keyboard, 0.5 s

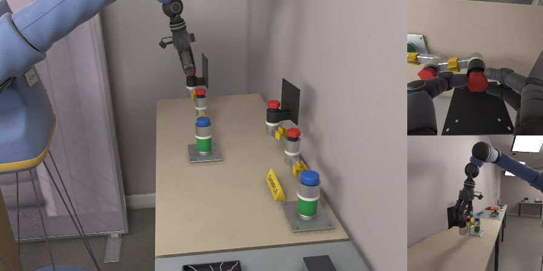R -66 506 1586, 21 98 1, -9 1 100, 28, tips 0 -24 157, 15 24 159, -15 29 160. Base. Camera 712, -1 44 90, 100 3 0

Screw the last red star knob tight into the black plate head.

> a1 i4 e20 z13 thumb 0 -14 4 index 0 12 3 middle 0 8 3
